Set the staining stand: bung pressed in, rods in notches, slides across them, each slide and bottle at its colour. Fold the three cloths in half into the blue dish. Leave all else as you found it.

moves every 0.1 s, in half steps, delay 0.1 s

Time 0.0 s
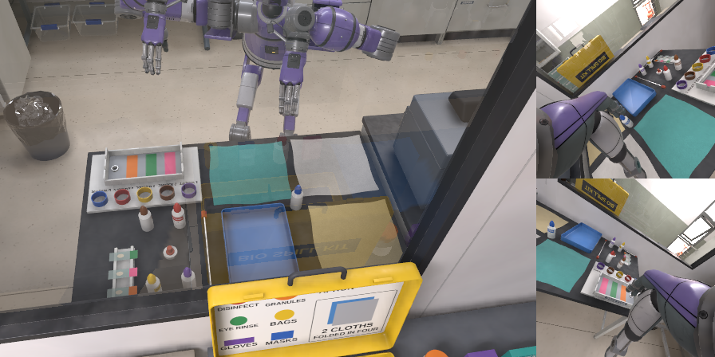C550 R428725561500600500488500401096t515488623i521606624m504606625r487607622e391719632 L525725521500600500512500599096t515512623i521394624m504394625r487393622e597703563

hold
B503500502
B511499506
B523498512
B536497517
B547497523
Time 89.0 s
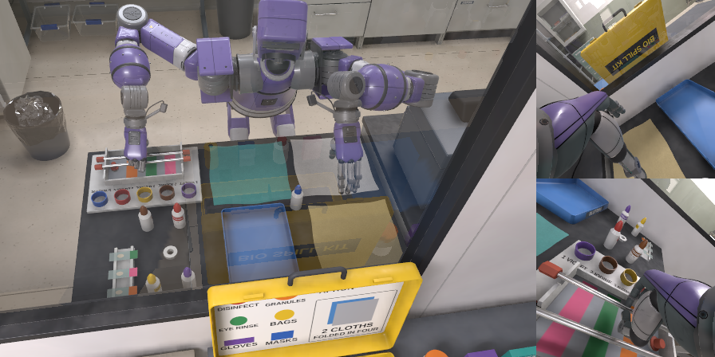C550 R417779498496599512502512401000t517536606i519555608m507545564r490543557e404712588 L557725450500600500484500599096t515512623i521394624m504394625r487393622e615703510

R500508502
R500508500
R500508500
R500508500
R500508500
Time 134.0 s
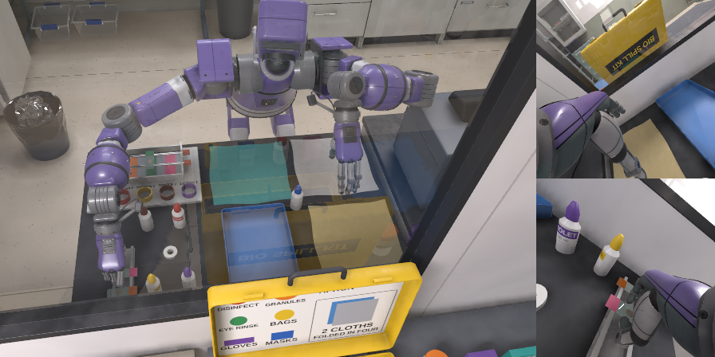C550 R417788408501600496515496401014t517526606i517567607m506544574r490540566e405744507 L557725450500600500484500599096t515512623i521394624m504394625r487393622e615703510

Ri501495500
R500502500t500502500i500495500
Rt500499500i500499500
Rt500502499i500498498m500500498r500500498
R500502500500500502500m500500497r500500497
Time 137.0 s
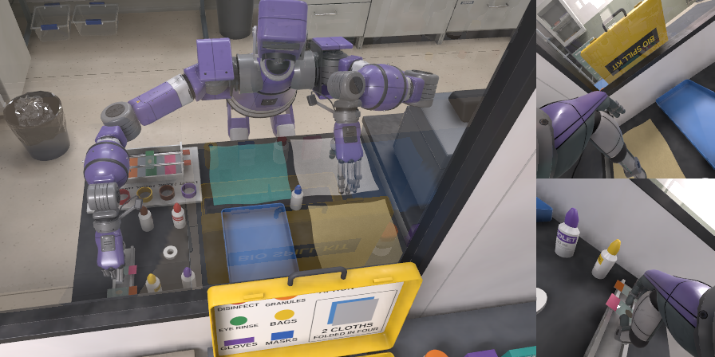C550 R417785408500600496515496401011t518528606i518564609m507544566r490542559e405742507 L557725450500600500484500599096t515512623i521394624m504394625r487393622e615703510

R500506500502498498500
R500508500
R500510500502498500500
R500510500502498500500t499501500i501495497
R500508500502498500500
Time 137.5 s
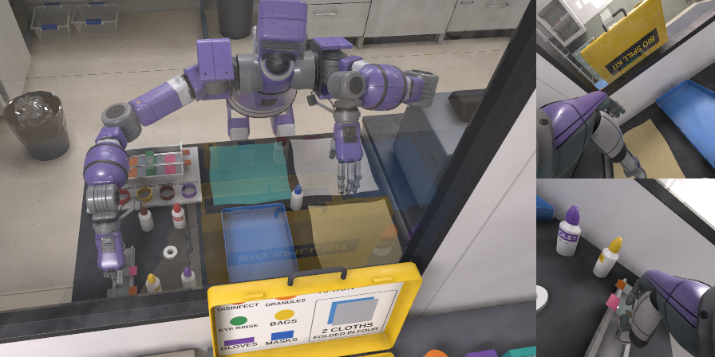C550 R417787408501600497517497401011t518528606i518564609m507544566r490542559e406742507 L557725450500600500484500599096t515512623i521394624m504394625r487393622e615703510

R500504498502498500500
R500502500
R500502500
hold
hold
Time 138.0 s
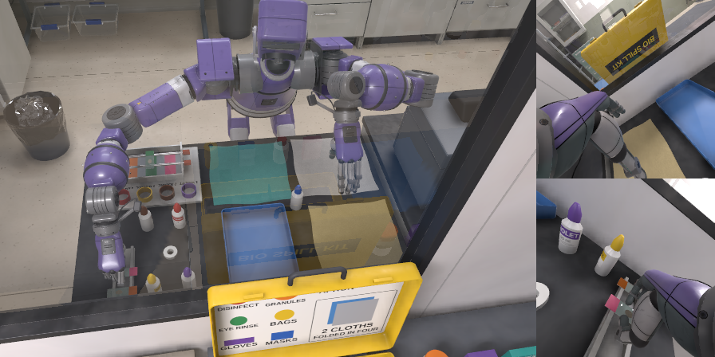C550 R417788408501600498518498402011t518528607i518564608m507544566r490542559e406743506 L557725450500600500484500599096t515512623i521394624m504394625r487393622e615703510

hold
Ri500496498
Rt500501500i500499500
Rt500499500i500501500
Rt500498500
Rt500497500i500502500
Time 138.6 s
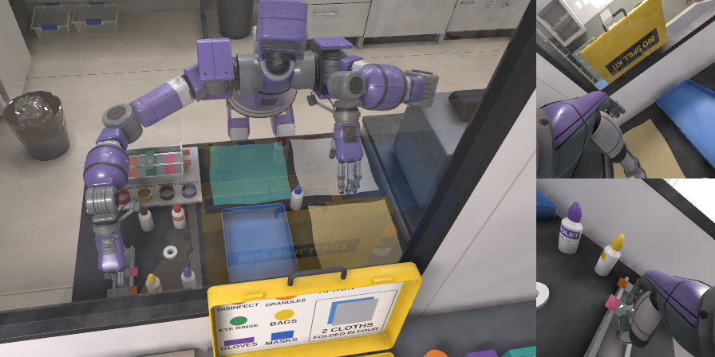C550 R417788408500600498518498402011t518528607i518564608m507544566r490542559e406743506 L557725450500600500484500599096t515512623i521394624m504394625r487393622e615703510

Rt500496500i500505500m500500502r500500501
Rt499498500i499504500m500500505r500499504
Rt499500499m500500506r500499505
Rm500500505r500499504
Rr500500503
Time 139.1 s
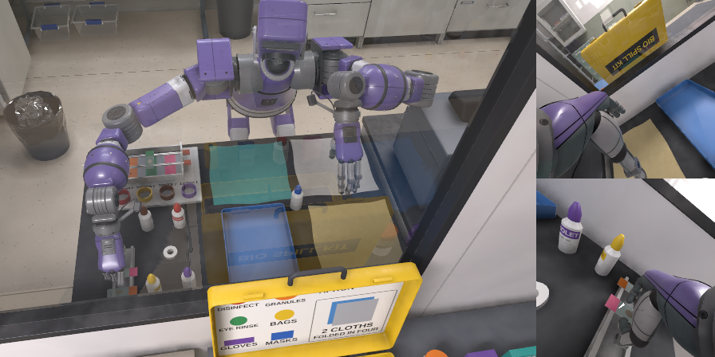C550 R417788408501600498518498402017t517524607i517569608m507544571r490541563e406743506 L557725450500600500484500599096t515512623i521394624m504394625r487393622e615703510

hold
Rm500500501r500500501
R500502500
hold
R500504500
hold
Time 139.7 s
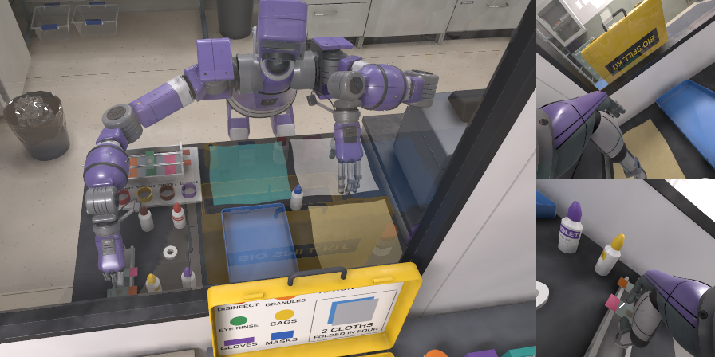C550 R417788408501600498518498402016t517525606i517569608m507544574r490540566e406743506 L557725450500600500484500599096t515512623i521394624m504394625r487393622e615703510

hold
hold
Rt501505500i501495500
hold
Ri501495500
Rt500498500i500499499
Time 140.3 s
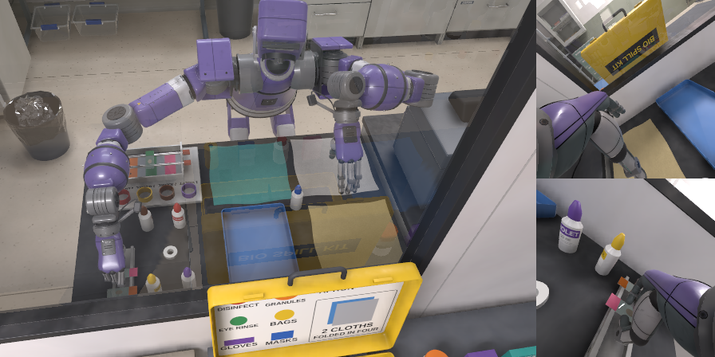C550 R417788408501600498518498402011t517528607i518565608m507544574r490540566e406743506 L557725450500600500484500599096t515512623i521394624m504394625r487393622e615703510

Rt500500499i500497498m500500499r500500499
Rt500501499m500500497r500500497
Rt500503499
Ri500497500m500500497r500500497
Rm500500497r500500497
Rm500500497r500500497
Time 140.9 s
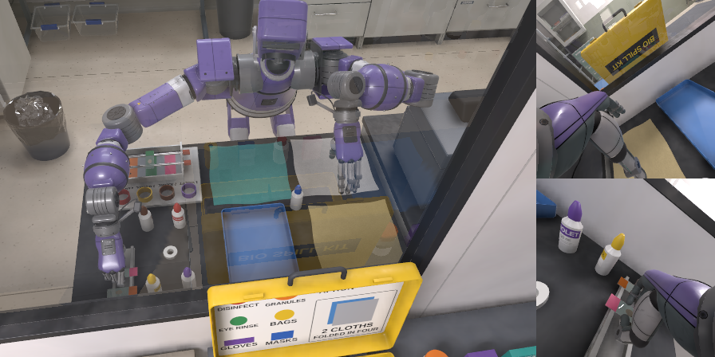C550 R417788408501600498518498402010t517529606i518564608m507544570r490540562e406743506 L557725450500600500484500599096t515512623i521394624m504394625r487393622e615703510

Rm500500497r500501498
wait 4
R500500500
R500498500
hold
R500496500
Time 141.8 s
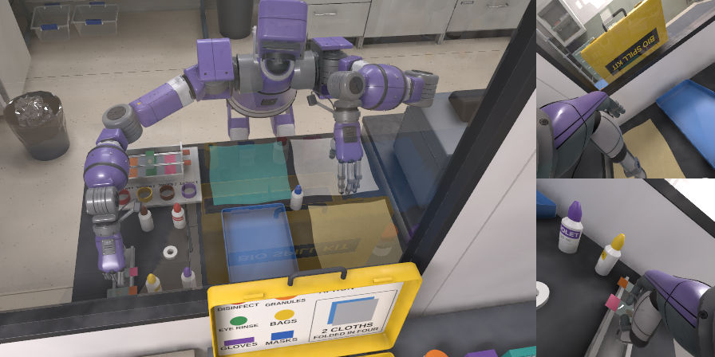C550 R417788408501600498518498402010t517529606i518564608m507544567r490541560e406743506 L557725450500600500484500599096t515512623i521394624m504394625r487393622e615703510

hold
R500496498
R500496498
R500494500
R500492500
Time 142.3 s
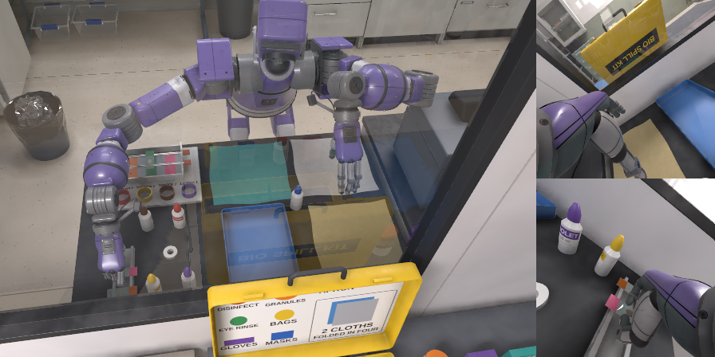C550 R417787408501600498518498402010t517529606i518564608m507544567r490541560e406743506 L557725450500600500484500599096t515512623i521394624m504394625r487393622e615703510

R500492500
R500494500
R500494500
R500492500
hold
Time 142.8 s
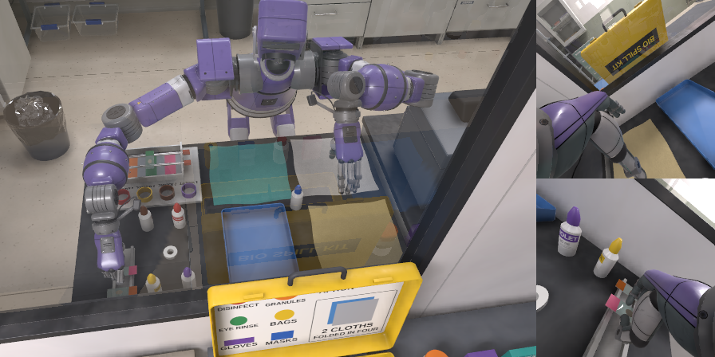C550 R417785408501600498518498402010t517529606i518564608m507544567r490541560e406742506 L557725450500600500484500599096t515512623i521394624m504394625r487393622e615703510

hold
hold
R500494500
R500486500
R500474500
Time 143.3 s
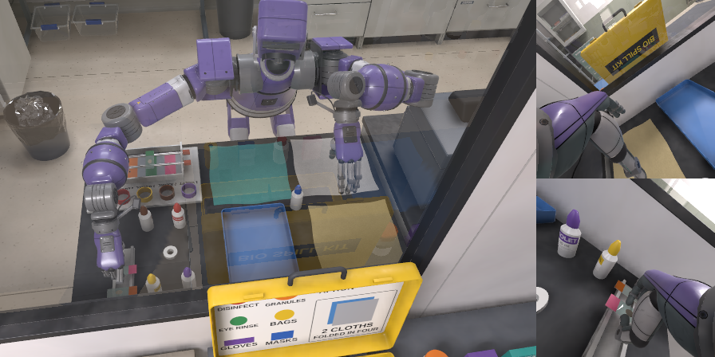C550 R417784408501600498518498402010t517529606i518564608m507544567r490541560e406742506 L557725450500600500484500599096t515512623i521394624m504394625r487393622e615703510

R500468500
R500458500
R500450500
R500442500
R500438502
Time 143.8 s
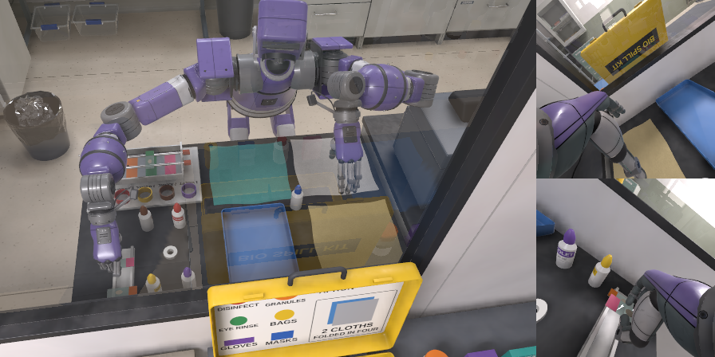C550 R417774408501600498518498402010t517529606i518564608m507544567r490541560e406739505 L557725450500600500484500599096t515512623i521394624m504394625r487393622e615703510

R502440508
R504448516500498500500
R504458526500490500500
R504468534500482500500
R506482544500476500500
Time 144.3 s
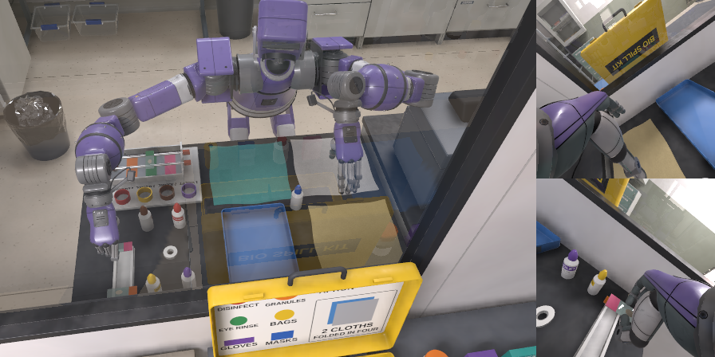C550 R418761412500600498522498403010t517529606i518564608m507544567r490541560e405736505 L557725450500600500484500599096t515512623i521394624m504394625r487393622e615703510

R508490552502474500500
R510494558502472500500
R510498560502472498500
R510500562500472498500
R510500562500472498500
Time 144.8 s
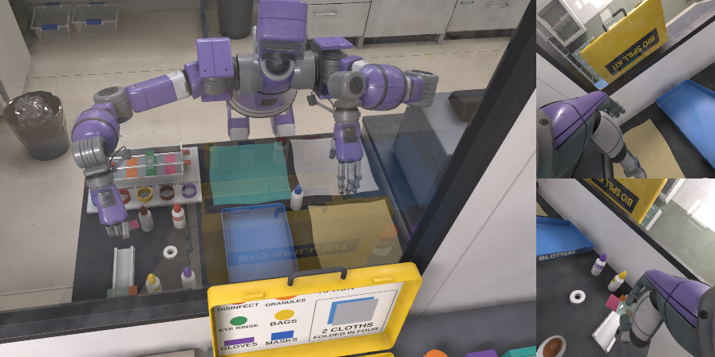C550 R420758426501600498545498411010t517529606i518564608m507544567r490541560e399733515 L557725450500600500484500599096t515512623i521394624m504394625r487393622e615703510

R510498562502472500500
R510500560502472500500
R510500562502472500500
R510500562500472498500
R510498562500472498500
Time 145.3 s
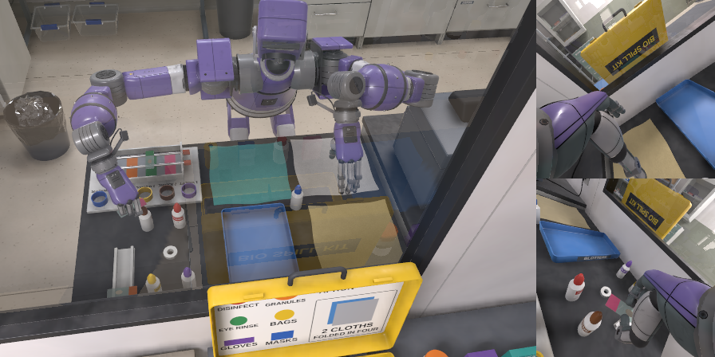C550 R422758442501600499565498424010t517529606i518564608m507544567r490541560e394728528 L557725450500600500484500599096t515512623i521394624m504394625r487393622e615703510

R510498562502472500500e490484542
R510500560502472500500
R510500560502472498500
R510502562502472500500
R512502562502472500500
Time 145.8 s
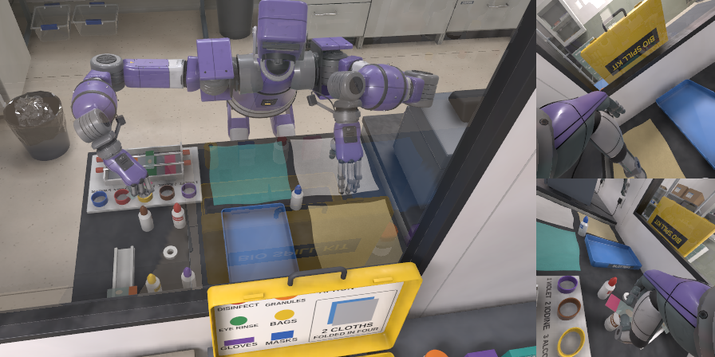C550 R425758458501600499582498443010t517529606i518564608m507544567r490541560e392723540 L557725450500600500484500599096t515512623i521394624m504394625r487393622e615703510

R514502560502472500500
R514504560502472502500
R516506560500472502500
R516506560500472502500
R516506558502474502500
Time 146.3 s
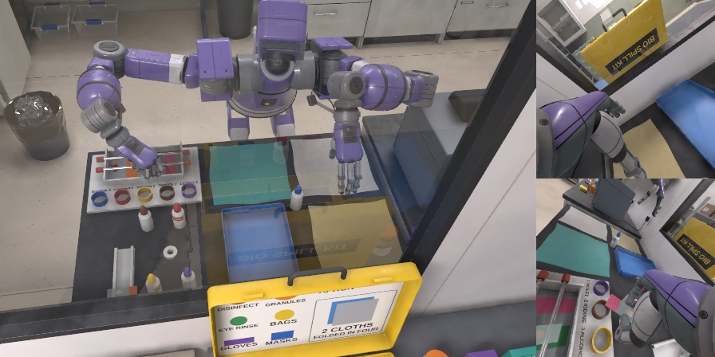C550 R429759474500600499594500465010t517529606i518564608m507544567r490541560e392719550 L557725450500600500484500599096t515512623i521394624m504394625r487393622e615703510

R516506560502474504500
R516506562502472504500
R516506560502472502500
R516506558502472502500
R514506560502472502500
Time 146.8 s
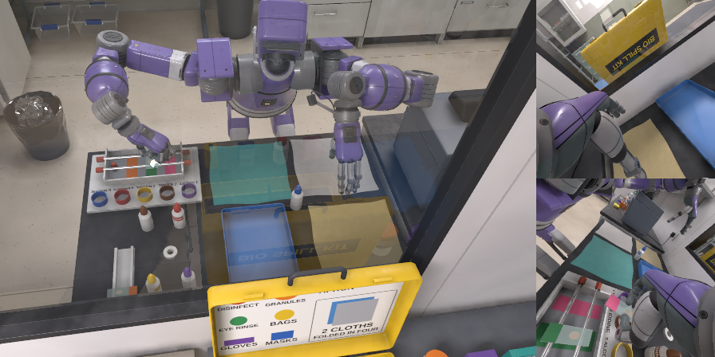C550 R432761489497600499599503489010t517529606i518564608m507544567r490541560e393716559 L557725450500600500484500599096t515512623i521394624m504394625r487393622e615703510

R514508558502472502500
R514512556502474502500
R512522546502478502500
R508532534502482502500e502506516
R504542522
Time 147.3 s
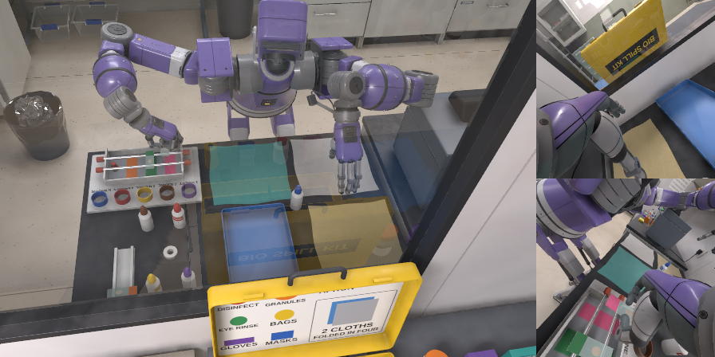C550 R436764503495600499599505512010t517529606i518564608m507544567r490541560e395714566 L557725450500600500484500599096t515512623i521394624m504394625r487393622e615703510

R502544512500494500500
R500542506
R500536502500498500500
R500528502500498500500
R500520500500498500500
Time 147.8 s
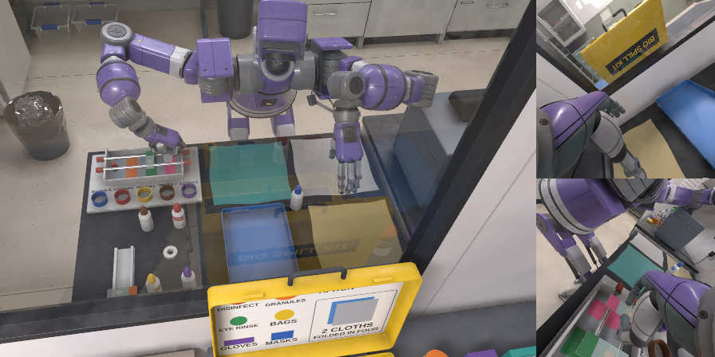C550 R436775505495600499599505516010t517529606i518564608m507544567r490541560e395715567 L557725450500600500484500599096t515512623i521394624m504394625r487393622e615703510

R500510500
hold
R500500500
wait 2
R500502500i501497498r500501499
hold
R500504500
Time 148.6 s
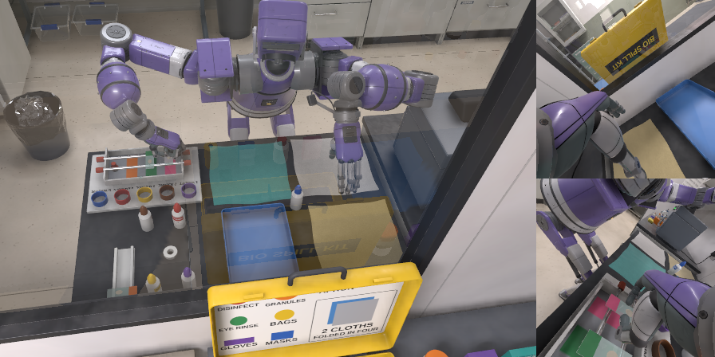C550 R436777506495600499598505517010t517529606i518564608m507544567r490542559e395715567 L557725450500600500484500599096t515512623i521394624m504394625r487393622e615703510

R500506500
R500508500
R500508500
R500506500
R500506500
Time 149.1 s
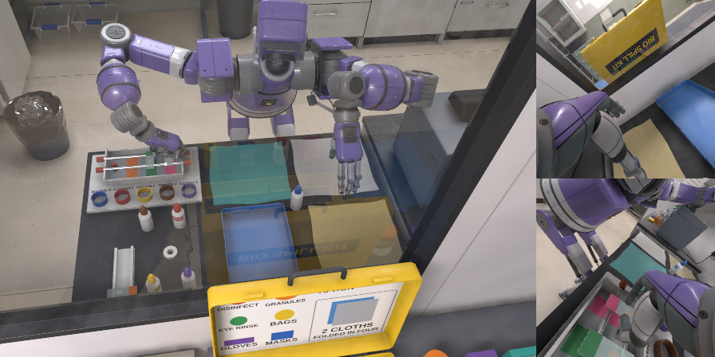C550 R436778506495600499598505517010t518529606i518563608m507544567r490542559e395715566 L557725450500600500484500599096t515512623i521394624m504394625r487393622e615703510

R500506500
hold
hold
hold
hold
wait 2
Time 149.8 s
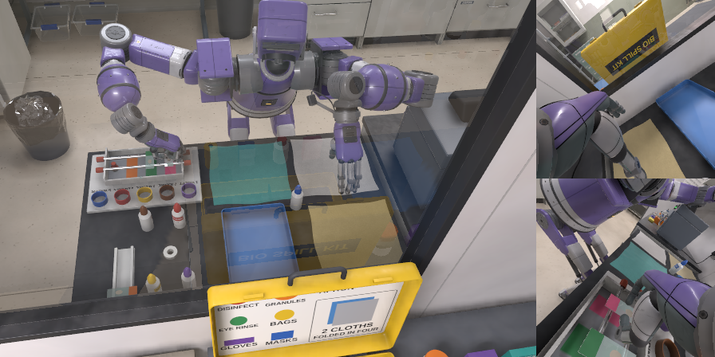C550 R436779506495600499598505517010t518529606i518563607m507544567r490542559e395715566 L557725450500600500484500599096t515512623i521394624m504394625r487393622e615703510

R500502500500500498500
R500502500500500494500
R498502500500500492500
R498502500500500492500
hold
hold
